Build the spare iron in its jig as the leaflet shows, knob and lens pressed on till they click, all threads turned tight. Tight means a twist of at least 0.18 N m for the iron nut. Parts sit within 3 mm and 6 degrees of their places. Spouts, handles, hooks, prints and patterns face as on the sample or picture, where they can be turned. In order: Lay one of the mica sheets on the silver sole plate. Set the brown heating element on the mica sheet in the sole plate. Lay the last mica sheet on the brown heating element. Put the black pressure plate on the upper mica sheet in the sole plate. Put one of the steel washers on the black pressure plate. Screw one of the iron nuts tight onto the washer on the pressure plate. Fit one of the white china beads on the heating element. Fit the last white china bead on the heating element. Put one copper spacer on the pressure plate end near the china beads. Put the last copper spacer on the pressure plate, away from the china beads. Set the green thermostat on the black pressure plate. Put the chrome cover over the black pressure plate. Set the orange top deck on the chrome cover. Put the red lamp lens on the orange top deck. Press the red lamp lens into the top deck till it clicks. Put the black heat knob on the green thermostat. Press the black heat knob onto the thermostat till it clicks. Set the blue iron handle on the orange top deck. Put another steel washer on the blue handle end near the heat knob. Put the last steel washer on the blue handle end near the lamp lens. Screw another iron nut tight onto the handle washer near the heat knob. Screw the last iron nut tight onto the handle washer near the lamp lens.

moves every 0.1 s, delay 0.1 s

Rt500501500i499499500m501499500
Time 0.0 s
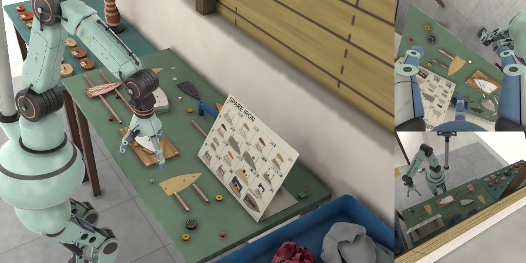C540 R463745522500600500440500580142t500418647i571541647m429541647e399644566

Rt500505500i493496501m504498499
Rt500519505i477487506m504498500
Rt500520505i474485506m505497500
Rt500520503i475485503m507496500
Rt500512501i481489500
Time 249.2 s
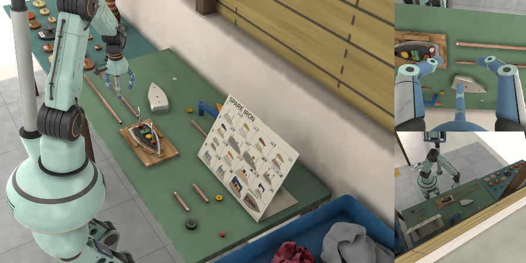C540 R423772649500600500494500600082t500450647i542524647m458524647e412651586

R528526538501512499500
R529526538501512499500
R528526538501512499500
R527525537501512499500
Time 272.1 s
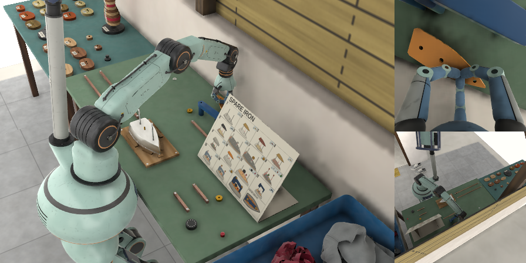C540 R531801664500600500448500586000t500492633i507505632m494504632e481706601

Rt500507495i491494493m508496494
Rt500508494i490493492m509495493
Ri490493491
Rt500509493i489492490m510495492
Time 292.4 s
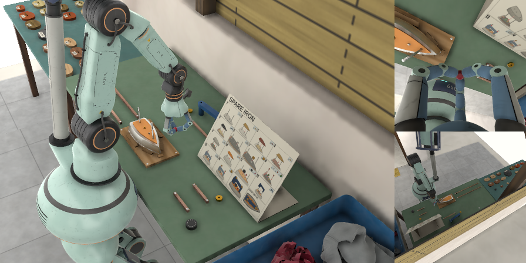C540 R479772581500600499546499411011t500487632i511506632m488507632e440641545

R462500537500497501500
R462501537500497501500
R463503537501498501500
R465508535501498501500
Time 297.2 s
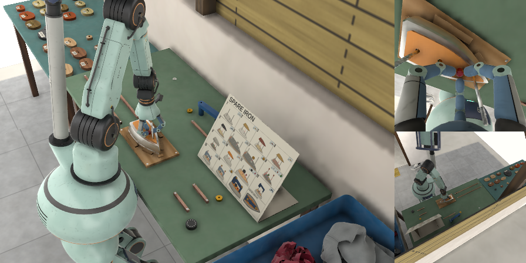C540 R454795606500600500551500414019t500482632i515508632m484508632e447652575

R500495500i501501501m500500501
hold
hold
R500500500m500501500
Rt500505500i495498500m505498500
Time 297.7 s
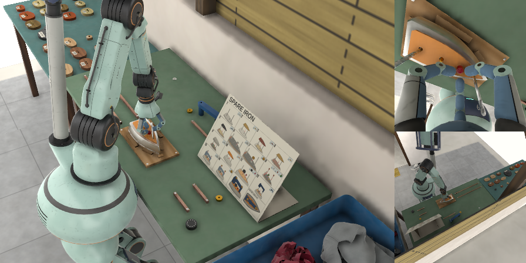C540 R454793606500600500551500414020t500482632i516509633m484508633e446651573

hold
Ri495497500
Rt500504501i495497500m505497500
R500501501t500504501i495497500m504497500
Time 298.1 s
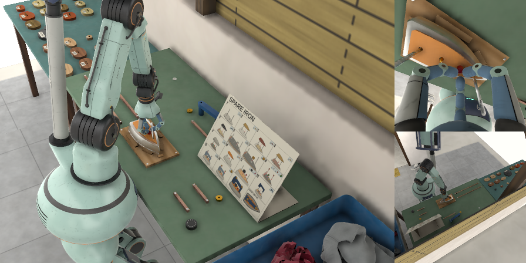C540 R454793606500600500551500414009t500487632i510506633m489506633e446651573

R500502500t500504500i495497500m505497500
R500502500t500505500i495497500m505497500
Rt500505500m505498500
R500501500t500501500i498499499m501499499
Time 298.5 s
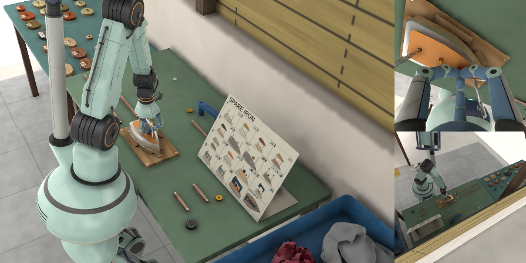C540 R454794606500600500551500414000t500491633i507504634m493504634e447651574

R500503500t500503497i495497496m505497496
R500506500t500504497i494497496
R500507500t500506497i492496495m508496495
R500510500t500507496i490494494m510495494
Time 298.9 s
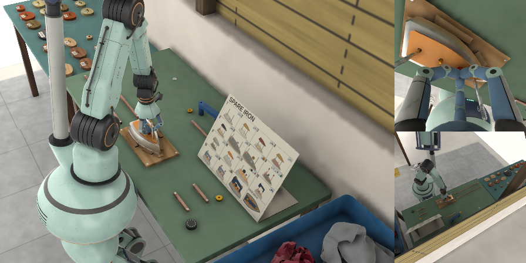C540 R454795606500600500551500414000t500492633i506504633m493504633e447652574

R500512500
R500514500
R500515500
R500517500
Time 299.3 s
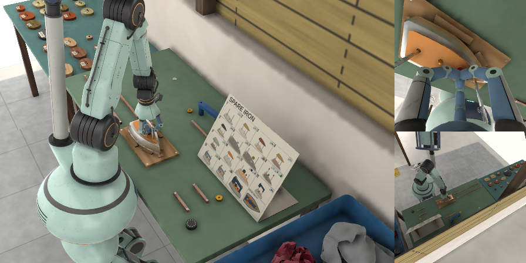C540 R454795607500600500551500414000t500493630i505504631m494503630e447652575

hold
Ri491494497
hold
hold
R500508500t500504500i493495498m507496498
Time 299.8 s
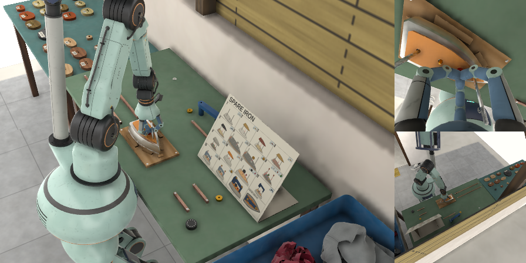C540 R453796607500600501551500414000t500493630i505504630m494503630e447652576

R500501500t500497502i501500501m500501501
R500495500t500489502i510505502m491506502
R500491500t500486502i513507501m488507501
R500489499t500489501m490506501
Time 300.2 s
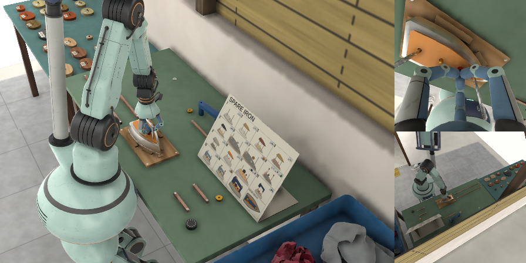C540 R453794607500600500551500414008t500487632i510506632m490506632e447652574

R500491500
R500495500
hold
hold
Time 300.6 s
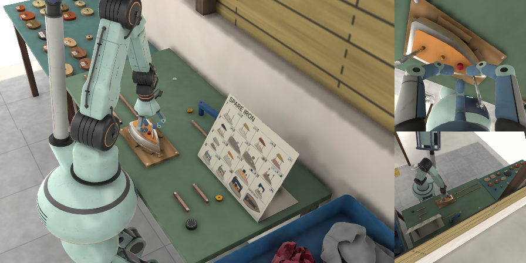C540 R453791606500600500551500414026t500479633i518510632m482510632e445649571

hold
R500492499t500495500i505503500m495503500
R502483498500499500500t500489500i510506500m490506500
R508471491500498500500
R516464483500497500500
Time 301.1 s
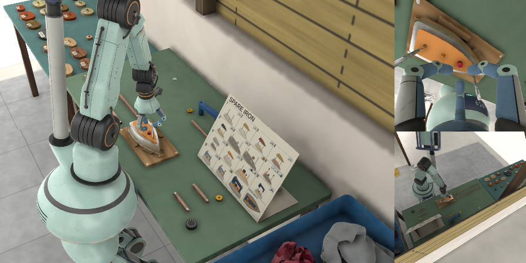C540 R454787606500600500552500414034t500474633i522513633m479512632e444648567

R524468473500495500500
R530477466499494500500
R534486463499493500500
R535493461499492500500
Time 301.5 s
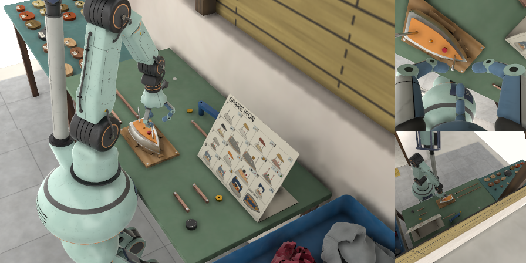C540 R463774595500600500557501418049t500468633i528516633m472516633e439641550

R536498459499492499500
R535502458499493499500
R532504457499493499500
R529506455499492499500
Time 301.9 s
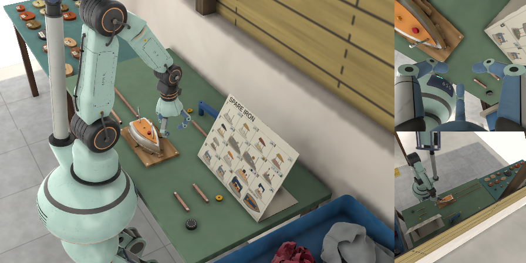C540 R478772578499600501566501425049t500468633i528516633m472516633e438640544

R525509453499492500500
R522512451499492500500
R519514451499492499500
R515515450499492499500
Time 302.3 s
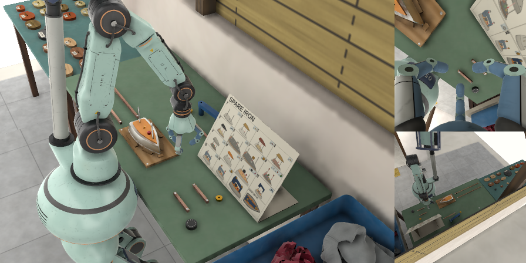C540 R489775558499600501575502434049t500468633i528516633m472516633e443641543

R511517449498492499500
R508519448498492500500
R506520449499492500500
R504521450499492499500
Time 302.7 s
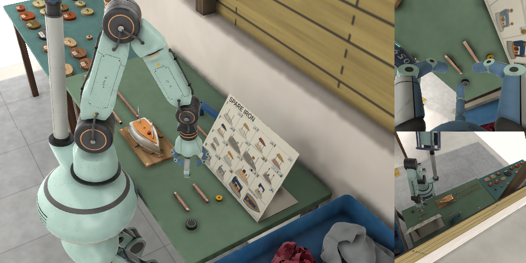C540 R494782537499600501582501443049t500468633i528516633m472516633e452644540

R502522450499493500500
R502522451499493500500
R502524454498493500500
R502525460498494500500
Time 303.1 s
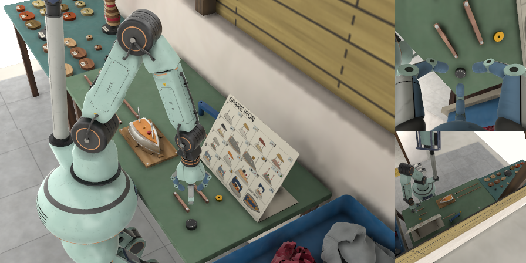C540 R496791516499600502588501453049t500468633i528516633m472516633e465649530

R501524472499496500500
R500519485
R499511495499499500500
hold
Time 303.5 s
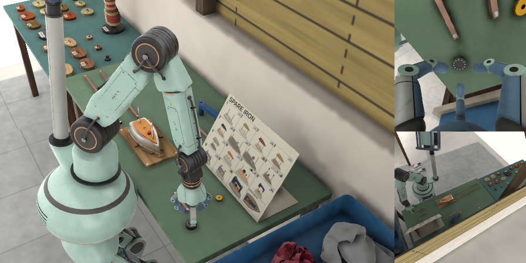C540 R497800503499600501591501458049t500468633i528516633m472516633e474656521

hold
hold
R500505499
R500510499
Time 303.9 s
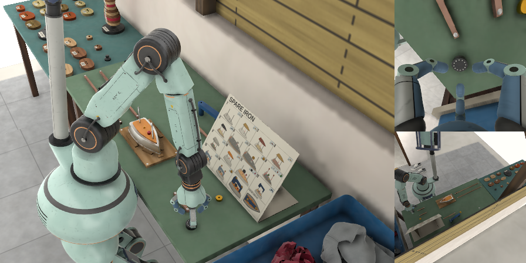C540 R497801503499600500591501459049t500468633i528516633m472516633e475656521

R499514499
R499517500
R500516500
R500513500
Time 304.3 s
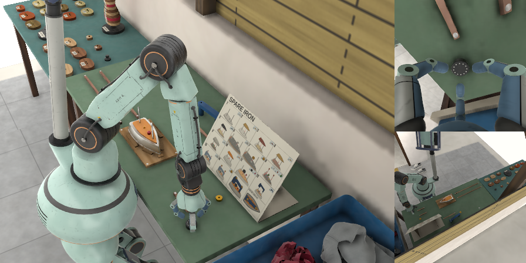C540 R496807503499600500591501459049t500468633i528516633m472516633e480661518

R500511500
R500509500
R500505500
hold
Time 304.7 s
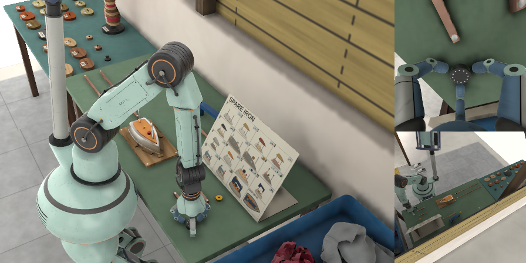C540 R496812503500600500591501459049t500468633i528516633m472516633e485665517

hold
Rt500505500i495497500m504497500
hold
Rm504498500
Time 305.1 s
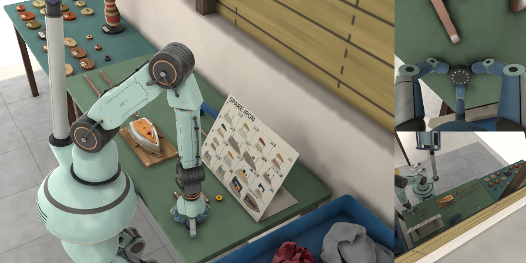C540 R496812503500600500591500459045t500470633i526515633m474515633e485665517

Rt500507500i496497500m504498500
Ri496497500m504498500
Rt500505500i496498500m504498500
Rt500500498i497499498m502498498
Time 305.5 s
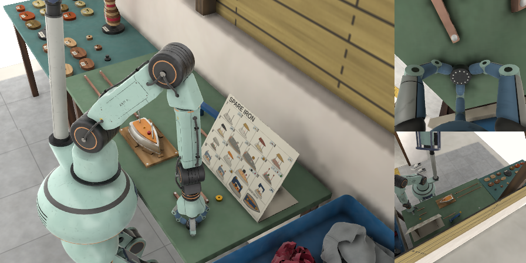C540 R497812503500600500591500459036t500475633i523513633m477513633e485665517

Rt500503497i494496496m506496496
Rt500506496i491494494m509494494
Rm509495495
hold
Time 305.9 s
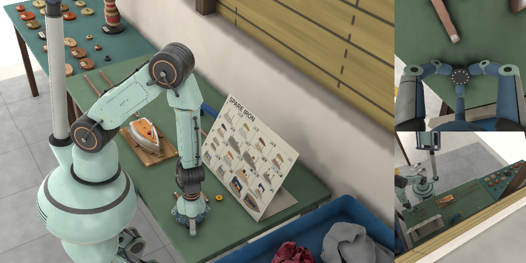C540 R497812503500600500591500459034t500475632i522512632m478512632e485665517

R500496500m508496496
R500491501
R501482504500499499500
R501474510500496500500
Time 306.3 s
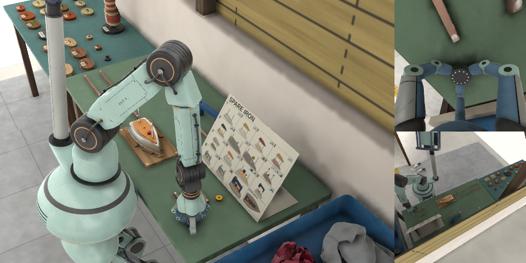C540 R497809503500600500591500459034t500475632i522512632m478512632e483663517

R503471524500490500500
R505473538500485500500
R507476546500483500500
R507478547500482501500
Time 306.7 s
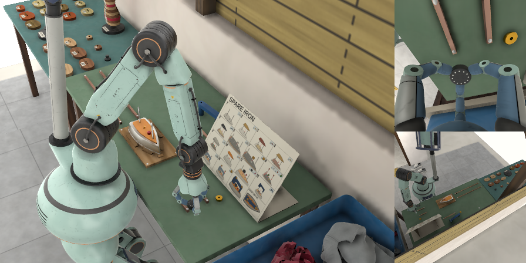C540 R498797515500600500597500475034t500475632i522512632m478512632e473654527

R507480547501481501500
R508480548501481500500
R507480549501481500500
R506481548501481500500
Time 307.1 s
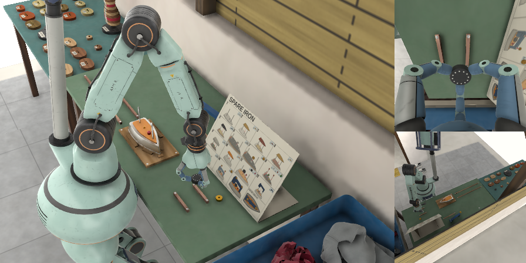C540 R501788536500600499600500503034t500475632i522512632m478512632e464649539

R504481549501480500500
R501482550501480500500
R497483550501479500500
R493484550501478501500
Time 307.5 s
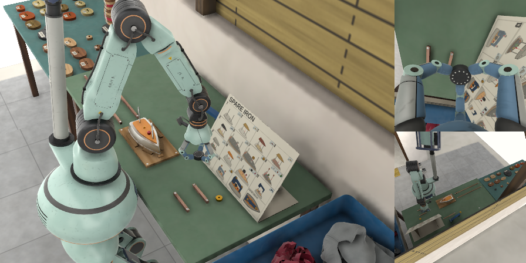C540 R502780557500600499595500532034t500475632i522512632m478512632e456646546

R488485549501478501500
R482487547501478500500
R476489546501477500500
R471492543501477501500
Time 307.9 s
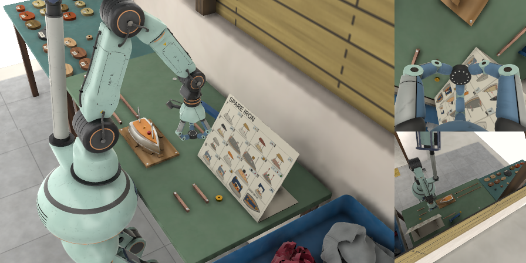C540 R496774578501600499579500562034t500475632i522512632m478512632e449644549

R466494539501478501500
R462496536501479501500
R459499532501480501500
R457500530501481501500
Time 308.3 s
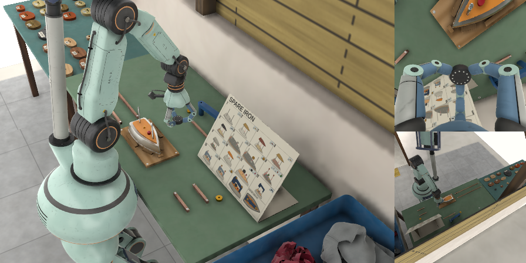C540 R481771594501600499555500584034t500475632i522512632m478512632e444643551

R455500529500481501500
R455501529500481501500
R456505528501481502500
R459509526501483502500
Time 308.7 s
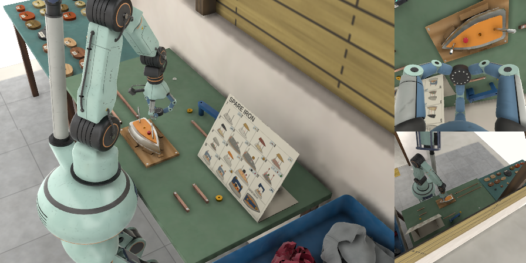C540 R462771607502600499529500596034t500475632i522512632m478512632e440643554

R466520522500486501500
R475530517500490501500
R485537509500494501500
R493538504501497501500
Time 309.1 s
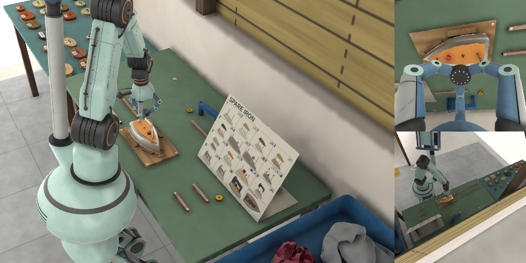C540 R449781615501600499510501599034t500475632i522512632m478512632e440646565

R498530501
R500521500
R500511499
hold
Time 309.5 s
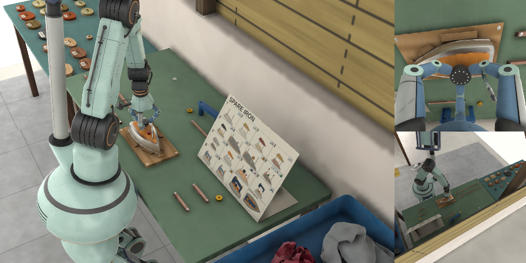C540 R448793616501600499509500600034t500475632i522512632m478512632e443652577

R500500500
R500500500
hold
R500502499
R500505499499501500500
R500505500
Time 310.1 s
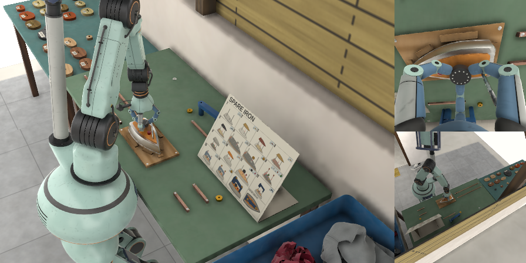C540 R448794615501600500509500600034t500475632i522512632m478512632e443653578

R500504500
R500504500
R500504500
hold
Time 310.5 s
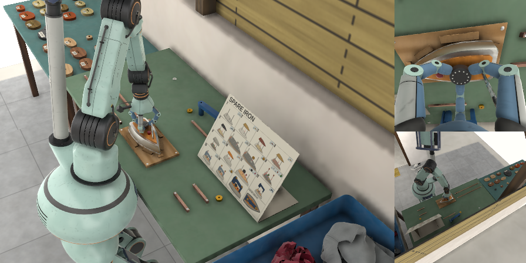C540 R448796615501600499510501600034t500475632i522512632m478512632e444654580

hold
hold
R500502500
R500504500
hold
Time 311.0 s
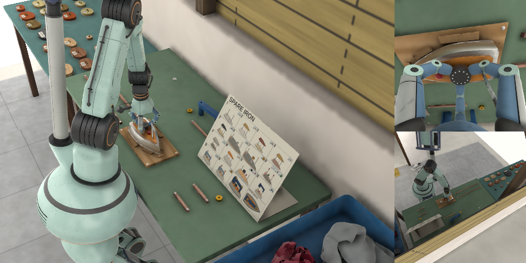C540 R448797615501600499510501600034t500475632i522512632m478512632e444655581

hold
hold
Rt500503499i495498498m504498499
Rt500500499i499500500m501500500
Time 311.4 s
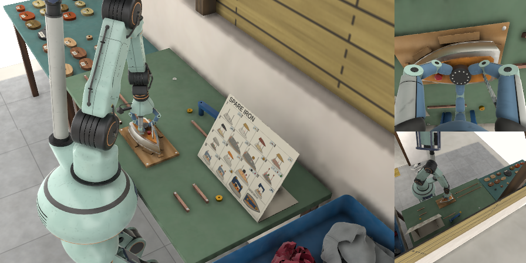C540 R448797615501600499510501600034t500475632i522512632m478512632e444655582

Rt500498500i502501500m498501500
Rt500496500i504502500m497502500
hold
Ri502501500
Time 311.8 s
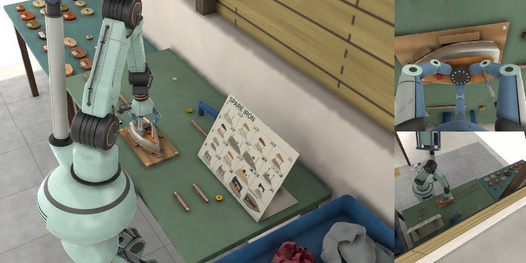C540 R448797615501600499510501600038t500473632i524513632m476513632e444655582

Rt500498500
hold
R500498500m499500500
R500493500
R500490500
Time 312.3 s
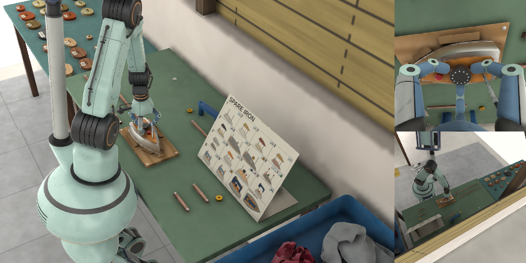C540 R448797615501600499510501600043t500470632i526514632m475515632e444655581

R500489500501500501500
R500491500i501501500m500501500
hold
hold
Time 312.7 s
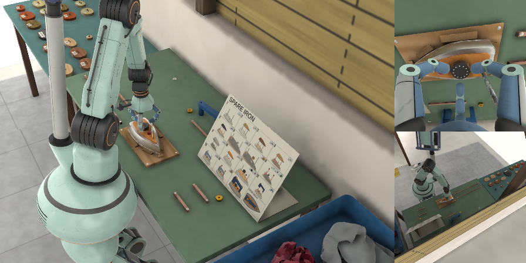C540 R448792615500600500510500600044t500470632i526515632m474515632e443652577

hold
Rt500513500i490494500m510494500
R500500501
Rt500512500i490494500m510494500
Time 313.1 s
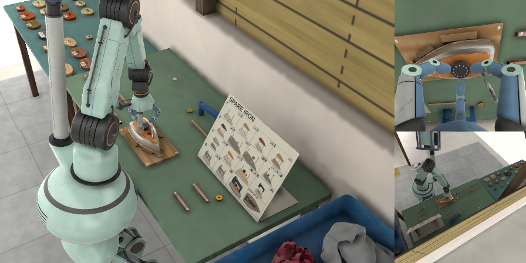C540 R448793615500600500510500600035t500476633i523513633m478513633e443652577

Rt500502500i496498500m501499500
Rt500498499i497499498m503498498
Rt500501500i496498500m504497500
Rm504498500
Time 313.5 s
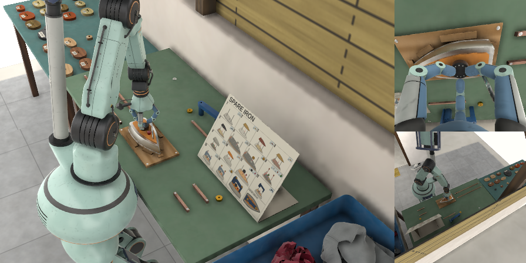C540 R448793616500600500510500600021t500481632i516509632m484509632e443652577

Rt500504501i497498501m503498501
Rt500501500i499499500m501499500
Rt500503499i496498498m504498498
Rt500501499i499499499m501499499
R500501500t500502499i496498498m504498498
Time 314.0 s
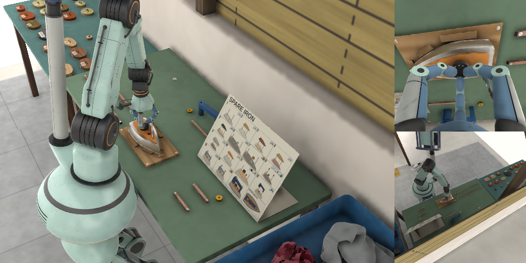C540 R448793616500600500510500600013t500485632i512507632m488507632e443652577

Rt500500501i501500501m499501501
Ri501501501
R500501500
hold
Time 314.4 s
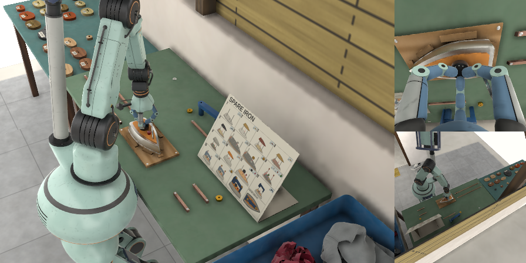C540 R448793616500600500510500600011t500486633i511507632m489507632e443652578

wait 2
R500501500
hold
R500502500
R500505500
